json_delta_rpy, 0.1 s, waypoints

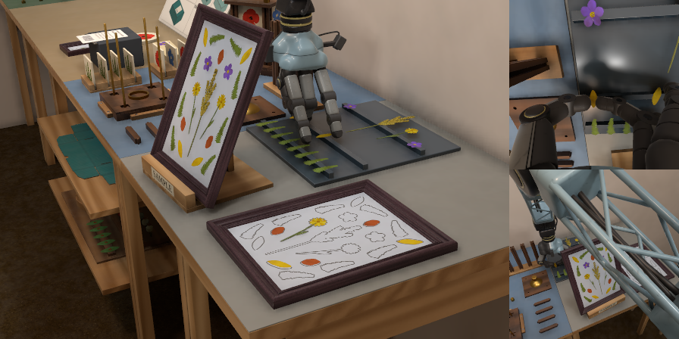R 790 222 21, 0 0 -100, -4 -100 0, 6, tips 0 -17 157, 30 119 162, 0 12 159, -30 118 163. Camera 252 -1013 560, 30 85 -44, 93 -36 -4

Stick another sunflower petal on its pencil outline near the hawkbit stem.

{"arm": {"position": {"x": 0.4, "y": -1.1, "z": 6.6}, "rotation": {"roll": -0.8, "pitch": 0.3, "yaw": 0.2}, "thumb": {"thumb_x": 0.0, "thumb_y": 0.1, "thumb_z": 1.2}, "index": {"index_x": 0.0, "index_y": -0.8, "index_z": 0.7}, "middle": {"middle_x": 0.0, "middle_y": -1.1, "middle_z": 0.6}, "ring": {"ring_x": 0.0, "ring_y": 3.3, "ring_z": -3.8}}}
